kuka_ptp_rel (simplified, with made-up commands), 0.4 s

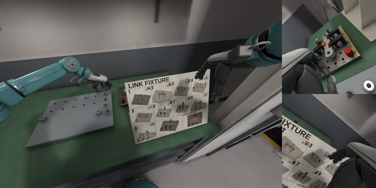R joints 96 51 -49 134 78 -112 72, 405 -208 297, 0 0 -100, 100 0 0, 96, tips 15 -12 123, 21 106 124, 4 106 125. L joints 84 48 -76 77 101 -60 -35, 588 244 97, 0 0 -100, -53 85 0, 7, tips 18 -30 107, 18 -62 108, 6 -43 67. Torso joints 296. Base. Camera 154 3 496, 72 2 -69, 3 -100 0

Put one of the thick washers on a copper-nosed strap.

R: PTP_REL {A1 0.02, A2 -0.05, A3 -0.02, A4 0.05, A5 0.01, A6 -0.05, A7 0.09}
L: PTP_REL {A1 3.48, A2 -10.59, A3 -0.38, A4 -2.86, A5 -5.07, A6 -0.72, A7 9.41}
L: GRIP(3.8)
L: SET_middle({middle_x 0.0, middle_y 0.0, middle_z -2.4})
